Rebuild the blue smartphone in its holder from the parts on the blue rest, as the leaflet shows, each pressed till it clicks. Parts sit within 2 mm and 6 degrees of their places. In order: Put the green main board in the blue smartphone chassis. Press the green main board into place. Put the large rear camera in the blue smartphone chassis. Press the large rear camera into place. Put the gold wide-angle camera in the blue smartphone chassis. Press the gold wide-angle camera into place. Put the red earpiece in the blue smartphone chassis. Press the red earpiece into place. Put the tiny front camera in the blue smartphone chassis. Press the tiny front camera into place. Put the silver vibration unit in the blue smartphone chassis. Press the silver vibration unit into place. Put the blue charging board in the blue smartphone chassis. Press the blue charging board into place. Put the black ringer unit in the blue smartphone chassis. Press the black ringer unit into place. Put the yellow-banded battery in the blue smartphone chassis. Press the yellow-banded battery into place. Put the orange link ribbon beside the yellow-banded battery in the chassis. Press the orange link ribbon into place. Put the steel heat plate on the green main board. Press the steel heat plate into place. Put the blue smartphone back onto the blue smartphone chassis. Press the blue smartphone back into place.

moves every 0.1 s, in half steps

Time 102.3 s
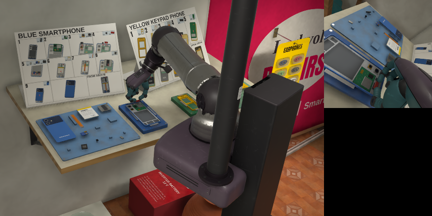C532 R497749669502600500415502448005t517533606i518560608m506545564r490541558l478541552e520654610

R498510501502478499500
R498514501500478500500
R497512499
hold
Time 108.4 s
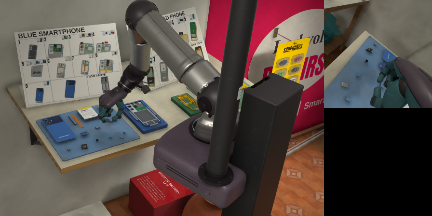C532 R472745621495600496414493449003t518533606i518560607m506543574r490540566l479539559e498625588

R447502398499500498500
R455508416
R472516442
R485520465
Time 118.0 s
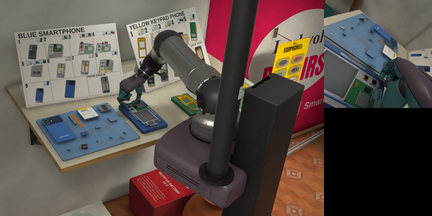C532 R489752664489599493415487449012t518528604i517567608m507543574r490541565l479539559e521658611

Rt499499502
R500510494t499498503
R500496494
R498476494t499498504
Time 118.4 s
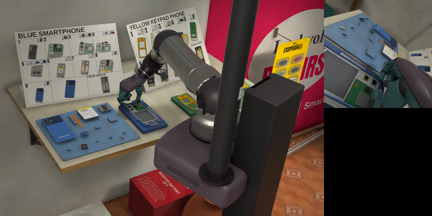C532 R489752664490599493415488450013t517528605i517567608m507543574r490541565l479539559e521657611

R499456496t499498504
R501450497t500499502e492466497
R503460497t500500499e490478497
Rt501501498
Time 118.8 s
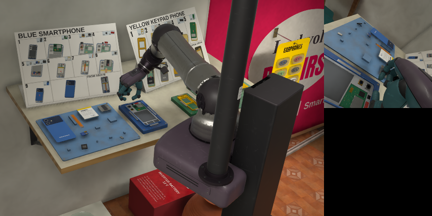C532 R489745664489599493415487449014t517526608i517567608m507543574r490541565l479539559e520652610

hold
hold
hold
R500500477502496499500t500505500i501495500
R497500452502490499500
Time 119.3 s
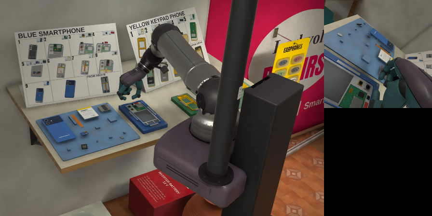C532 R489745663489599493415487449012t518528607i517566608m507543574r490541565l479539559e519651610

R494500421504488499500i501495500
R495498401503486497500i500497500
R494498387503488497500t500501500
R494498383503486497500t500498500e447434451
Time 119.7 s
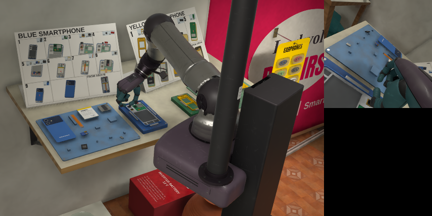C532 R487745649491599494419489443005t517532607i518561608m507543574r490541565l479539559e512640604

R493500381501486497500t500500499i500497499m500500499l500500499
R493500381500486496500t500501500i500499500m499500500l500500501
R494500383500488496500t500502499i500498499l501500500
R495502384502486495500t500501500i500501500m500500501l500500501
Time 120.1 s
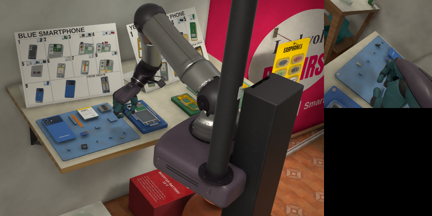C532 R486746630493600495423491437004t517533606i518559607m506543574r490541565l479539560e504630596

R496510394503486497500e466468455
R496518412503486497500i500501501
R499524441
R500524466
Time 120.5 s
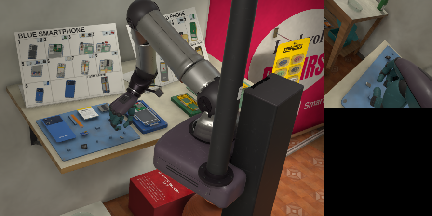C532 R485748614496600496428494431004t517533606i518561608m506543574r490541566l478539560e499625590

R501518485
hold
hold
R502500499
hold
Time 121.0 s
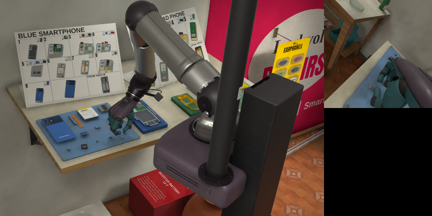C532 R485751613496600496428494431004t517533606i518561608m506543574r490541566l478539560e499627590

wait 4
R503500501
hold
hold
hold
R501508497
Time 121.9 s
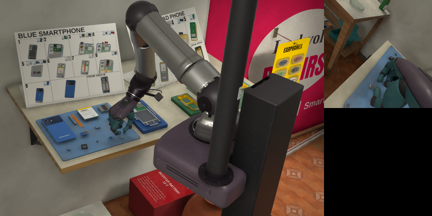C532 R485751613496600496428494431004t517533606i518561608m506543574r490541566l478539560e499627590

R501518497
R502524499497500499500
R502524499
R502518499
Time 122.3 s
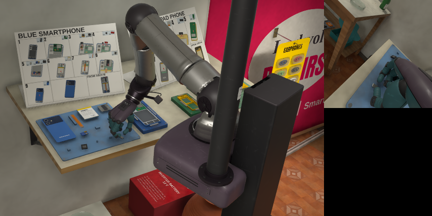C532 R485754613496600495428494431004t517533606i518561608m506543574r490541566l478539560e499630591

R502514499
R504508499
hold
hold
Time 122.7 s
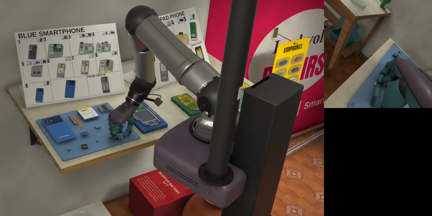C532 R485756613496600495428494431004t517533606i518561608m506543574r490541566l478539560e499631592

hold
Rt500505500i500495500
hold
Ri500495499
Ri501494499
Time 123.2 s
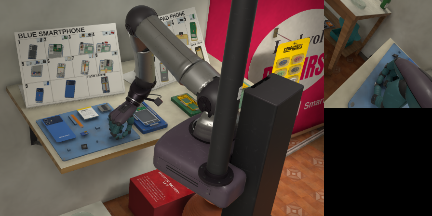C532 R485756613496600495428494431000t517537606i518557608m506543574r490541566l478539560e499631592

Rt500498499i500498498l501500499
Rt501501498i501496497m500500497r500500498l501500497
R502496499r500500497
R502488499t501504498i501497499m500500497
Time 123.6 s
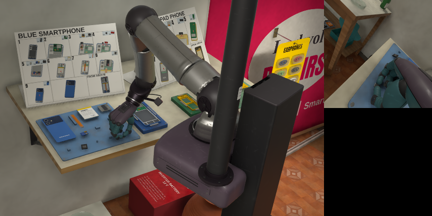C532 R485756613496600495428494431000t518535606i519555607m506543572r490541563l479539557e499631592

R503474501i500497500m500500497r500500497l501500497e496486491
R505462502m500500497r500500497
R515452511499502503500m500500497
R529448525496508506500t500505498i501496498m500500497r500501497l500501498
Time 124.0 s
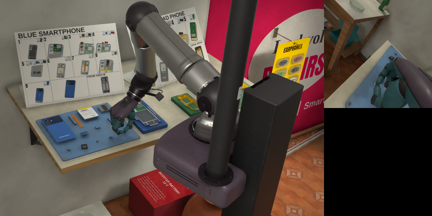C532 R486750614496600495428493431000t518535606i519555608m507543568r490540560l479539555e499628591

R548454542495514508500
R562470556492518512500m500500497r500501498e552502542
R571486563492518512500m500501498r500501498l500501499e556520552
R575498568492518512500e560532556
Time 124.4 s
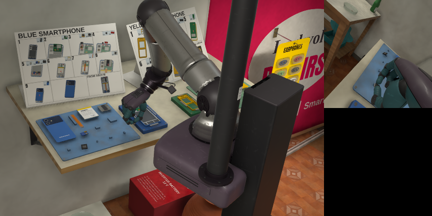C532 R496745623489599491422486439000t517536606i519555608m507544565r490542558l479541553e507626596

R571504563492518512500e562536556
R564510557492518512500e562538551
R550516541493516511500e550540541
R531520525e532534528
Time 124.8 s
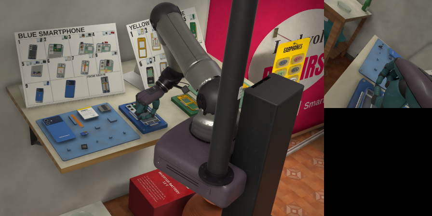C532 R505747632482598488418478448000t517536606i519555608m507544565r490542557l478541553e517632605

R515518511
hold
hold
hold
hold
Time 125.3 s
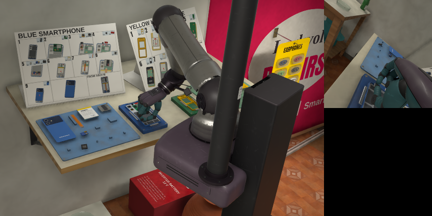C532 R506749633481597488417477449000t517536606i519555608m507544565r490542557l478541553e519635607

R500508496500506500500
R500514496498512501500
R502518495498512501500
R503514497500508500500
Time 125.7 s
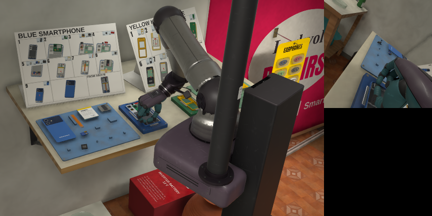C532 R506751632480597488415477453000t517536606i519555608m507544565r490542557l478541553e520636607

R501508497
hold
hold
hold
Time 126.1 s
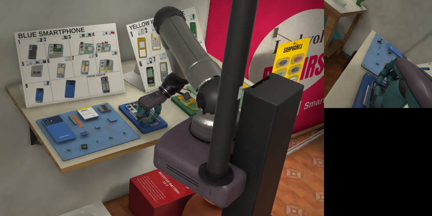C532 R506752632480597489414477454000t517536606i519555609m507544565r490542557l478541553e520636607

hold
Rt500502499i500498499
Rt500501500i500499500
Rt500498500i500502500
Rt500496500i500504500
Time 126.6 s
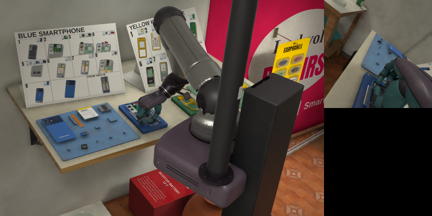C532 R506752632480597489414477454000t517536606i519556609m507544565r490542557l478541553e520636607

hold
Rt500499500i499504500r500500501
Ri500502500
hold
R502496499
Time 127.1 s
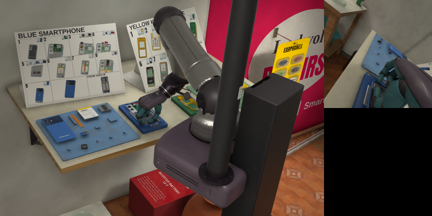C532 R506752632480597489414477454004t517533606i519561609m507544565r490542558l478541553e520636607

R501488497
R499486496502498495500
R493488492506494487500m500499504r500500502l500498502
R485496489512492481500i499500499m500500506r500500503l501498503
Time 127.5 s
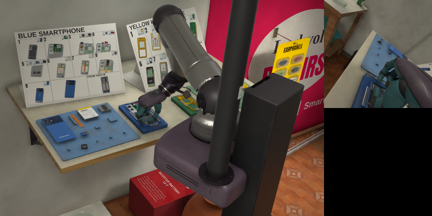C532 R506750632483598490414480453004t517533606i519561609m507544566r490542559l478540553e519634606

R481498488514490475500m500499507r500500504l500499505
R485504489513492478500m500500505r500501503l500500504
R491510493m500500502r500500502
R499514496m500500502r500500502l500500502
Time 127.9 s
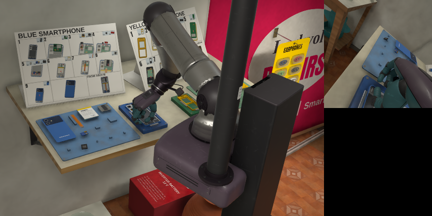C532 R504751631495600496415493448004t517533606i518561608m507543573r490542563l478539558e511631601

R501516497e489518500
R502516499r500499501e492518501
R501518497t500499501r500499501l501500501e494518502
hold
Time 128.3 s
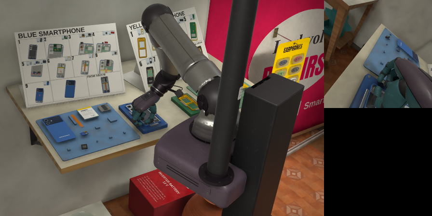C532 R504753631496600496415494448002t517535604i518561608m507543574r490541565l478539559e510633601

R499514496t500498504r500499501
R499506496
R499492496t500497506r500499501
R498474494t500496505
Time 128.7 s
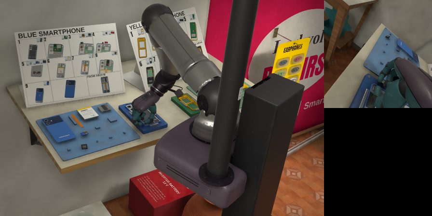C532 R504752631496600497415495448002t518535606i518561608m507543574r490540566l479539560e510633601

R499456496t500496505
R501450497t500498502
Rt500501499
R501482497t500502498
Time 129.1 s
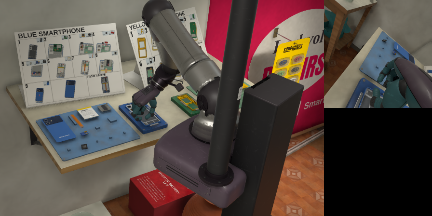C532 R504746631496600496415494448005t518532608i518561608m507543574r490540566l479539560e511627599

Rt500501498
hold
Rt500500499
R499498496t499494500i499506500
R482498492500498500500t499492501i499508500
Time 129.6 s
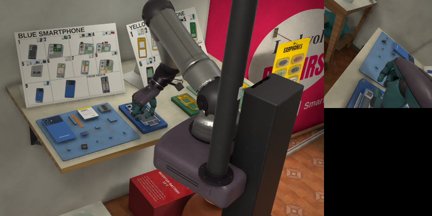C532 R504746631496600496415494448008t517530607i518564608m507543574r490540566l479539560e511627599

R458500484502496499500
R429500476502494499500t500496500e459498471
R406498467t500499499
R389498461501494497500
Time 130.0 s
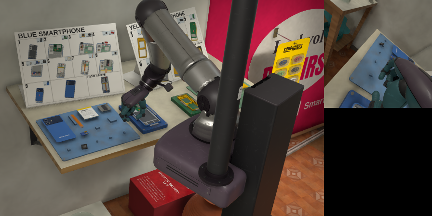C532 R492746627496600497416495445016t517525607i517569608m507543574r490540566l479539560e506626595

R379498458
R377498457502496499500e446502452
R376498455502496499500
R374498456502494499500
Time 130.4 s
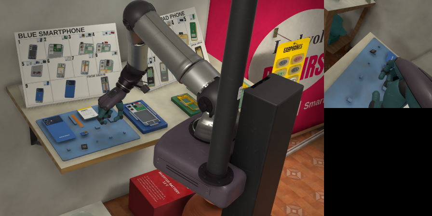C532 R471746620498600497418496443016t517525607i517569608m507543574r490540566l479539560e497626588

R377500457
R391504462502496499500
R411510469502496499500e465522470
R443518479e474526482
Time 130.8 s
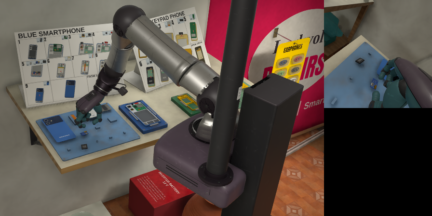C532 R453747615499600498420498441016t517525607i517569608m507543574r490540566l479539560e490628581

R467522487e483526494
R487516494e492518501
Re496510501
hold
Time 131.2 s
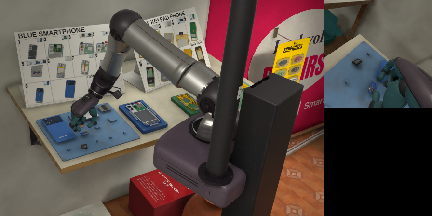C532 R450749614499600498420498440016t517525607i517569608m507543574r490540566l479539560e488631580

hold
R503508501499498503500
R503516501
R503522503499498503500
R503522501
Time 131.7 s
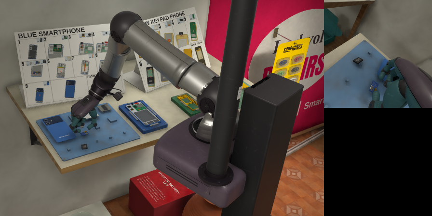C532 R450752614498600498420497440016t517525607i517569608m507543574r490540566l479539560e488633582

R504518500
R502512499
R502506499
hold
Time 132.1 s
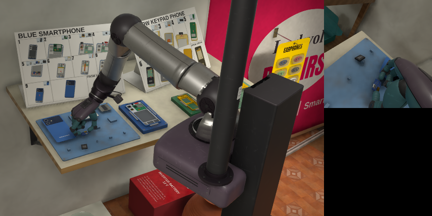C532 R450754614497600497420496440016t517525607i517569608m507543574r490540566l479539560e488635583

hold
hold
Rt501505500i501495500
hold
Ri501495500
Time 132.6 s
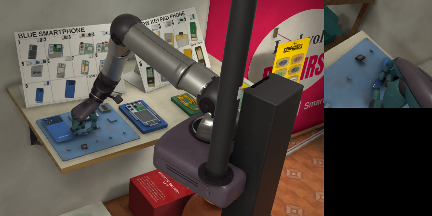C532 R450754614497600497420496440012t517528607i518566608m507543574r490540566l479539560e488635583

Rt500499499i500499499
Rt500501498i500497498m500500499r500500499l500500499
Rt500502498i500496498m500500497r500500497l500500497
Rt500504499
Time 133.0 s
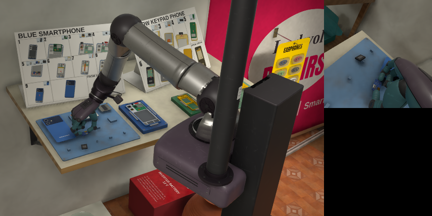C532 R450754614497600497420496440012t518527606i517565608m507543573r490540565l479539559e488635583

R504492500i501496499m500500497r500500497
R504482500m500500497r500500497l501501497
R510468503m500500497
R517458504m500500497r500500497
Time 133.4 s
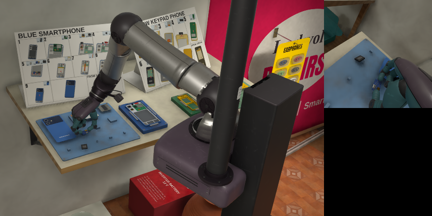C532 R451752614497600498420496439012t517528607i518565608m507543569r490540561l479540555e488633582

R539458513m500500497l500500498
R564464523498502501500e521472511
R589476532498504501500m500501498r499501498l500501498e530480523
R602488538496504501500e534490532
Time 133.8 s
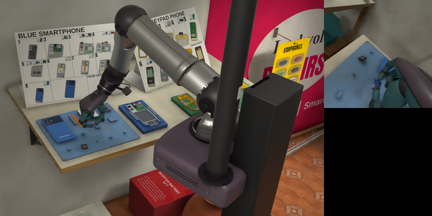C532 R459746617497600497420496440012t517528607i518565608m507543566r490540559l479540553e492628584

R611496539496504500500
R614498540496504500500m500501499r500502499
R614500540497504499500
R614498540498504501500e543506541
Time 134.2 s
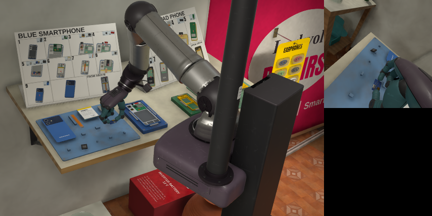C532 R477746624497600495418495442013t517528607i518565608m507545565r490542557l479541552e499627591

R615498538497504499500
R615500538497504499500
R613500538497504499500
R611502539498504501500e550518543
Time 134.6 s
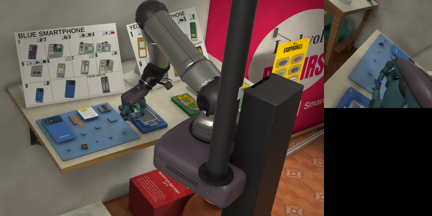C532 R496746630497600494417494444013t517528607i518565608m507545564r490542557l479541552e507628597

R596506534496504501500
R578512526
R551518517497502499500
R529520508
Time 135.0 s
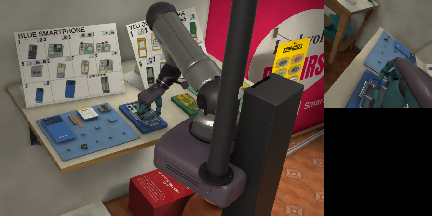C532 R510748635496600492416493446013t517528607i518565608m507545564r490542557l479541552e514632603

R511514502
hold
hold
hold
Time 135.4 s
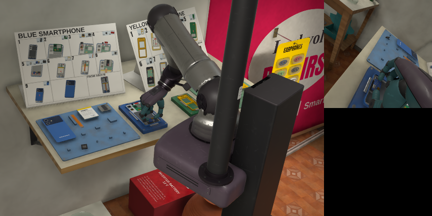C532 R512750635497600492416493446013t517528607i518565608m507545564r490542557l479541552e515634604

R499506498497502497500
R499514498493504494500
R499516498493504494500
R499514498
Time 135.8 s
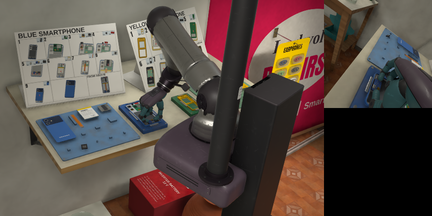C532 R512752635499599489415493448013t517528607i518565608m507545564r490542557l479541552e515636605

hold
hold
hold
Rt500502499
Rt500501500i500499500
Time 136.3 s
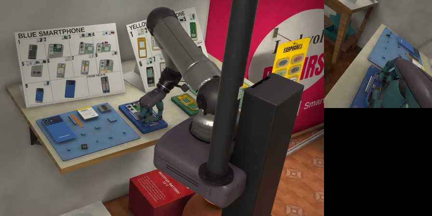C532 R511752635500599489415494448013t518528607i518565608m507545564r490542557l479541552e514636605

Rt500499500i500501500
Rt500496500i500503500
Rt499494501i499506500
Rt499493501m500499504r500499504l500498502
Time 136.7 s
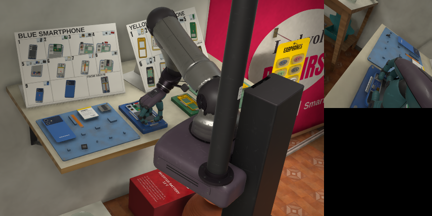C532 R511752635500599489415494448018t517524607i517569608m507545564r490542557l479541552e514636605

Rt499494500i499504499m500499507l501498503
Rt499495499m500499507r500499503l500499505
Rm500500505r500500502l500500504
R502494499m500500503r500500502l500500503
